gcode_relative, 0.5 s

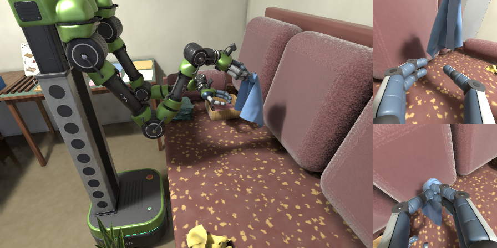R 670 -213 1110, 81 -30 -50, -43 -89 -15, 0, tips 0 -11 144, 12 0 145, -12 1 146. L 630 -73 924, 63 -77 -12, -77 -64 0, 31, tips 0 25 146, 12 -24 147, -12 -24 147. Base. Camera 322 -1043 1454, 9 83 -55, 99 -14 -5

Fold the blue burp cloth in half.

T1 G91 G1 X-1.1 Y1.0 Z-0.1 A-0.1 B-0.1 C-17.1 S0.0
T2 G91 G1 X-6.8 Y-18.0 Z3.3 A0.0 B-0.1 C7.0 S31.4
